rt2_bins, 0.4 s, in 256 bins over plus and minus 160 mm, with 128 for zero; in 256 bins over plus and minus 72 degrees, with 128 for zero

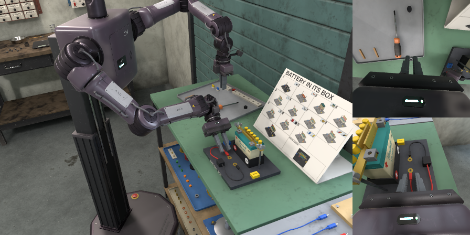R 535 -17 42, 49 -62 -62, -79 -62 0, 21. L 471 287 173, 0 0 -100, 60 -80 -1, 9. Base. Camera 710 -993 814, -31 79 -52, 95 31 -8

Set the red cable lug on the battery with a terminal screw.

0 132 126 123 128 127 127 249 128 128 128 128 128 128 255 128 128 128
